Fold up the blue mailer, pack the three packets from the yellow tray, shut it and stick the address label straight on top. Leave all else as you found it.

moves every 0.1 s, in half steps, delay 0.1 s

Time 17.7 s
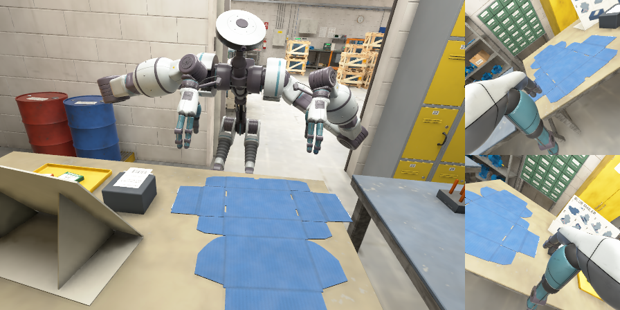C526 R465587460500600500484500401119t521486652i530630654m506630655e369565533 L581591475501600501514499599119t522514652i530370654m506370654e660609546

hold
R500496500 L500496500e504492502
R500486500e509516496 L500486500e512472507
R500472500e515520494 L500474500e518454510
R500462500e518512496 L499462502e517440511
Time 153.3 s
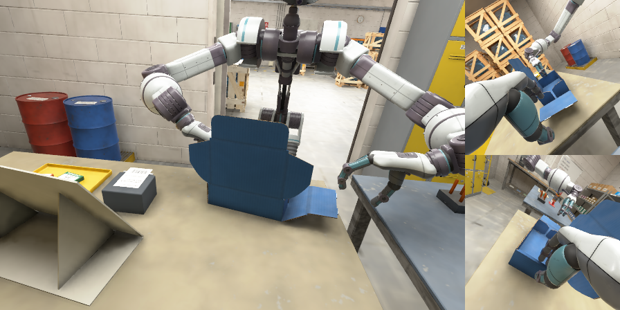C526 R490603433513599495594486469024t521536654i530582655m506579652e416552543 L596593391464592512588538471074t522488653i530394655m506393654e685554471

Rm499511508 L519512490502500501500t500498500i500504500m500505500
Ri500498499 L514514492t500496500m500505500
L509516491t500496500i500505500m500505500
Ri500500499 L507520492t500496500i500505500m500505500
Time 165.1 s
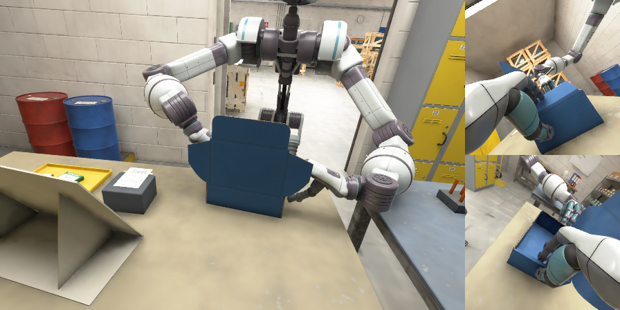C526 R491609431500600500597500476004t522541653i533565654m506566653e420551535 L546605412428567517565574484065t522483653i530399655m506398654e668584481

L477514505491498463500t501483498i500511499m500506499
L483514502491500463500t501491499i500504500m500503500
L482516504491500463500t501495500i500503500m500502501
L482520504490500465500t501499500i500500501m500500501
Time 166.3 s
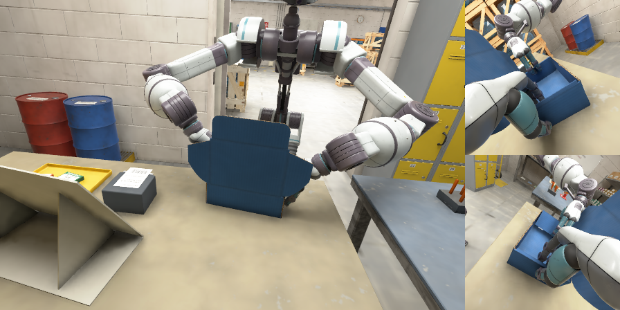C526 R491609431500600500597500476004t522541653i533565654m506566653e420551535 L543617413483599504596517478048t522475653i530408654m506406654e667562465

L499512497497500489500t500493500i500505500m500503500
L499510497497500489500t500492499i500505499m500503499
L499508497497500489500t501491498i500505499m500504499
L499506497497500489500t501491498i500505499m500504499
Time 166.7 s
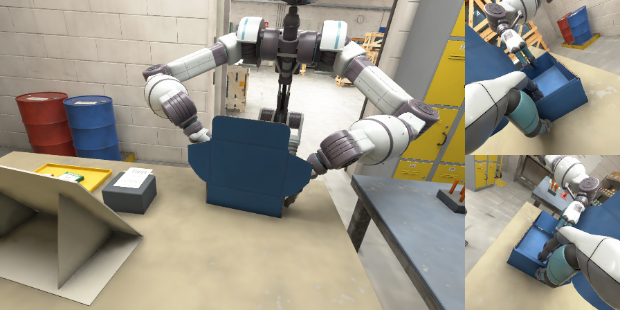C526 R491609431500600500597500476004t522541653i533565654m506566653e420551535 L544618412491600502597509477039t522471653i530413654m506410653e665560463

L499506497498500492500t500491499i500505500
L499504497t500491499i500505500m500503500
L502502496501500503500t500490498i500506499m500503500
L504502497502500505500t501488498i500507499m500504500
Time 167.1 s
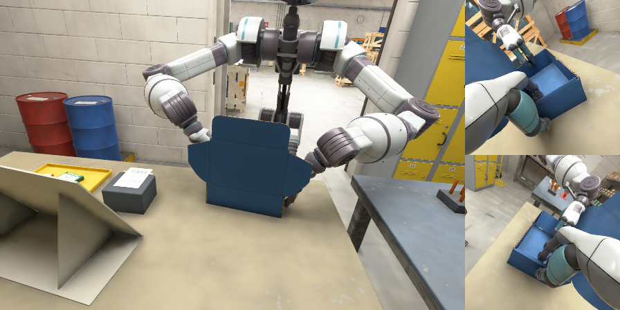C526 R491609431500600500597500476004t522541653i533565654m506566653e420551535 L545618412494600501597506477033t522467652i530415654m506414653e665559462

L505502496502500508500t501487497i499509498
L505500496502502508500t501487497i499510498m500504499
L505502496503502506500t501486497i500510498m500505499
L505500496502500505500i500511497m500505499
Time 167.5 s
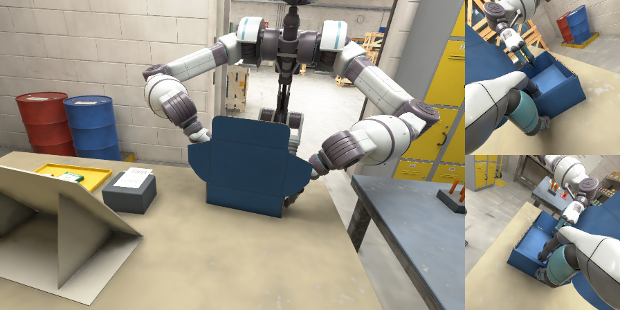C526 R491609431500600500597500476004t522541653i533565654m506566653e420551535 L546618412489599502597511477027t522464652i530417654m506416653e666561464

L505500496502500505500t501486497i500512497m500506499
L504500497502500505500t501485496i500513496m500506498
Lt501485496i500514496m500507498
Lt501484496i499514496m500507498
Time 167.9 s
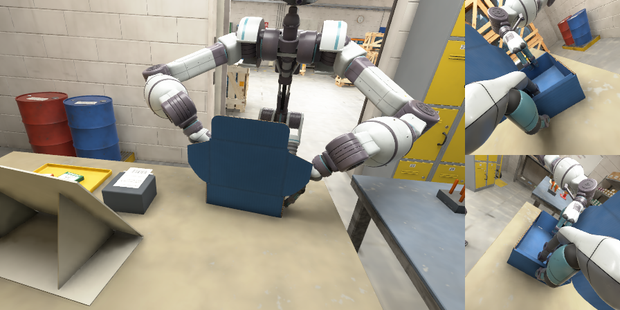C526 R491609431500600500597500476004t522541653i533565654m506566653e420551535 L546618412486599503596514477022t522461652i530419654m506418654e668561465

Li499514496m500507498
Lt501483495i499514496m500507498
L498502499501500503500t501481495i500515496m501508498
L501502498504500514500t501480494i500515496
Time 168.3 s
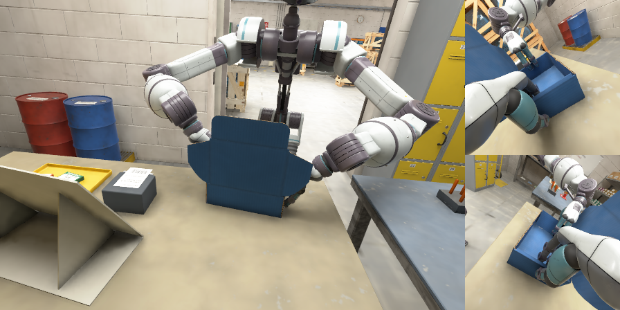C526 R491609431500600500597500476004t522541653i533565654m506566653e420551535 L547618412486599503596514477019t522460652i529421654m506421654e668561465

L505502496508500527500t502479493i500516495m501508497e519528524
L507504495510500535500t502478492
L507504495511500538500
L506504497510500540500t502478492i500516494m500508496
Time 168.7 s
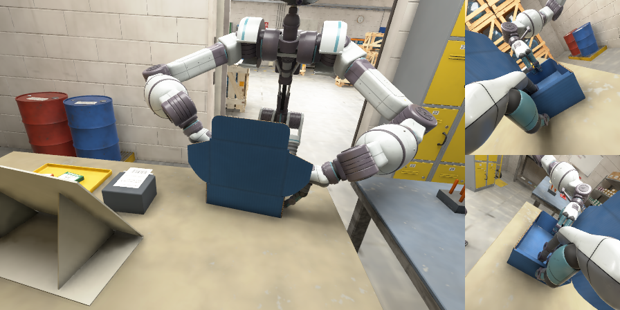C526 R491609431500600500597500476004t522541653i533564654m506566653e420551535 L548618411466594508591535478015t522457651i530422654m506422654e671568471

L504504497509500537500
L501504498507500524500t502479493i499518494m500509496
Lt502479493i499519493m500510495
hold
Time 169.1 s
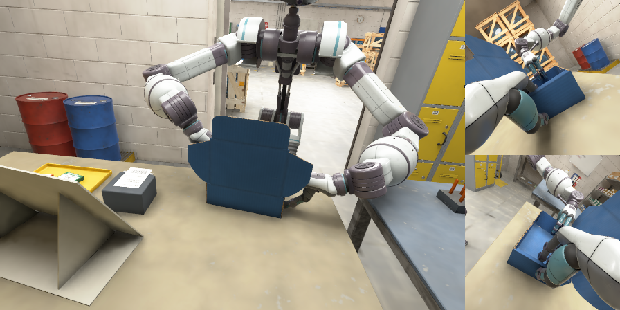C526 R491609431500600500597500476004t522541653i533565654m506566653e420551535 L548619411452587511585550480014t521457651i530423654m506422654e671575475

hold
Lt501489497i500509497m500505498
Lt500500499i500499500m500499500
L496500500500500500500t500503502i500501500e502494496
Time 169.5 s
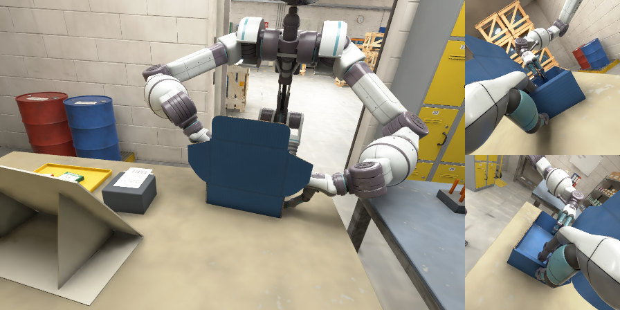C526 R491609431500600500597500476004t522541653i533565654m506566653e420551535 L548618411452587511585549480017t521458651i530422654m506421654e671575475

L496500500497500489500t501497500i500504499m500502499
L494500499495500481500t502487497i499511497m500506498
L494500499493500476500t503476492i499517494m500509497
L494500499494500474500t503471489i499519493m500509497
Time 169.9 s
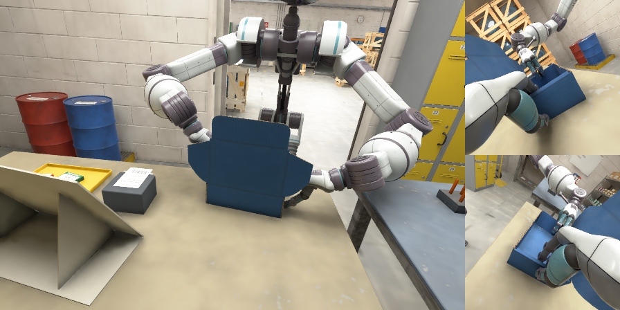C526 R491609431500600500597500476004t522541653i533565654m506566653e420551535 L548618411463592508590538479014t522458652i530425654m506423653e671569472

L494500499494500474500
L494498499492500473500t503473489i500515495m501506498
L493498501492502473500
L493498501494502478500t503474489m500504499e486468476
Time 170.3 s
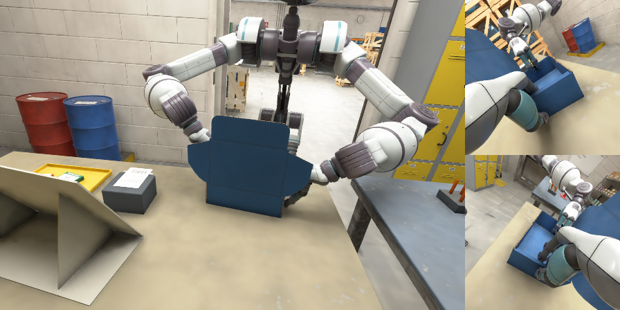C526 R491609431500600500597500476004t522541653i533565654m506566653e420551535 L548618411481598504595519477005t521454651i530430652m506428652e670563466

Lt503473489i500513495
Li500513496m500504500
Lt504472489
Lt504471488i499514495m500505499
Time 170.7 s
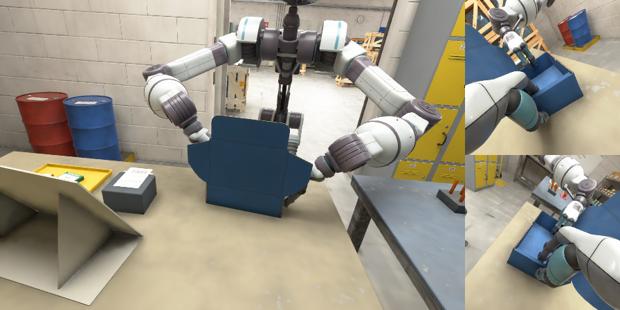C526 R491609431500600500597500476004t522541653i533565654m506566653e420551535 L548618411486599503596514477004t522454652i530430653m506429653e669560465

L496500498501500498500i499515494m500506498
L498500499503500506500
L501502498506500522500
L506504497508500534500t503469487i499515495
L508504498510500540500
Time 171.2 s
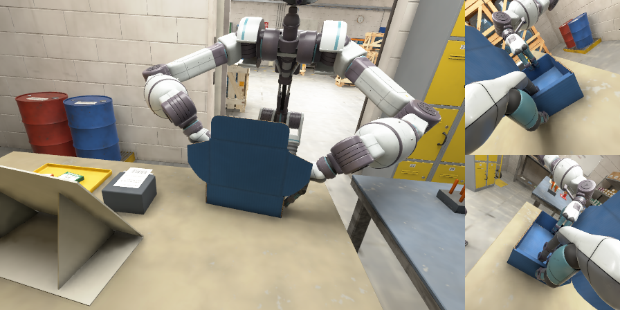C526 R491609431500600500597500476004t522541653i533565654m506566653e420551535 L548618411477597505595523477004t522454652i530430653m506429653e671565468

L506504497510500540500
L506506497510500540500e502550533
L507504495509500533500
hold
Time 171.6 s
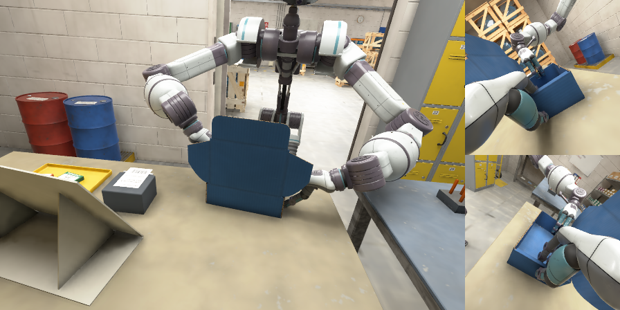C526 R491609431500600500597500476004t522541653i533565654m506566653e420551535 L548618411455589510587546480008t521455652i530426654m506427654e672572474

L505504496505502516500t504469487i500520493
hold
hold
hold
